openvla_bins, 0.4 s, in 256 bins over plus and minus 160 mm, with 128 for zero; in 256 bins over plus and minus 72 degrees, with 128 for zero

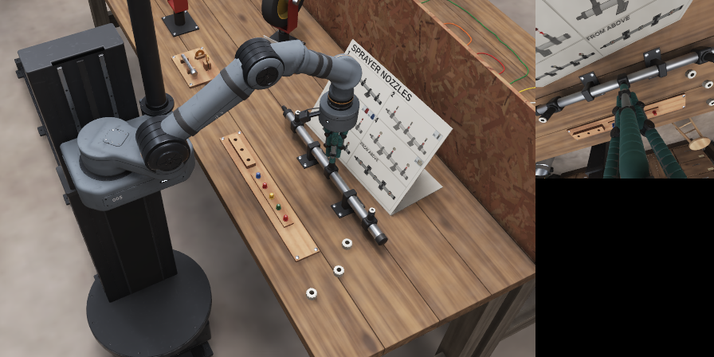R 179 -65 1746, -1 64 77, 77 49 -40, 13. Base. Camera 1426, 0 -64 -77

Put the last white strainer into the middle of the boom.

128 131 132 128 128 128 19 128 128 128
